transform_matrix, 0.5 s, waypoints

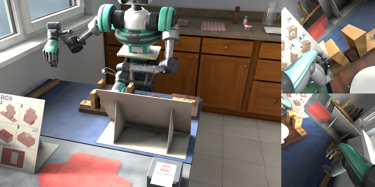R 470 -379 966, 0 0 -100, 98 21 0, 27, tips 15 26 124, 24 68 125, 6 68 125, -10 40 66, -22 39 59. L 590 30 802, 1 1 -100, -100 1 -1, 7, tips 18 -31 106, 18 -62 108, 7 -44 65, -10 -43 58, -22 -41 53. Base. Camera 1766 487 1542, -86 -23 -46, -26 97 0
right matrix: -0.211 0.977 0.000 0.470 0.977 0.211 -0.001 -0.379 -0.001 -0.001 -1.000 0.966; gripper: 0.027; thumb: 0.015 0.026 0.124; index: 0.024 0.068 0.125; middle: 0.006 0.068 0.125; ring: -0.010 0.040 0.066; little: -0.022 0.039 0.059
left matrix: -0.013 -1.000 0.012 0.590 -1.000 0.013 0.006 0.030 -0.007 -0.012 -1.000 0.802; gripper: 0.007; thumb: 0.018 -0.031 0.106; index: 0.018 -0.062 0.108; middle: 0.007 -0.044 0.065; ring: -0.010 -0.043 0.058; little: -0.022 -0.041 0.053
base: 0.000 0.000 0.000

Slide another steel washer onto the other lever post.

right index: 0.024 0.067 0.125; little: -0.021 0.039 0.059
left matrix: -0.013 -1.000 0.013 0.590 -1.000 0.013 0.006 0.030 -0.006 -0.013 -1.000 0.802; gripper: 0.014; thumb: 0.018 -0.025 0.106; index: 0.018 -0.068 0.107; middle: 0.007 -0.044 0.069; ring: -0.010 -0.043 0.060; little: -0.022 -0.040 0.055
base: 0.000 0.000 -0.001
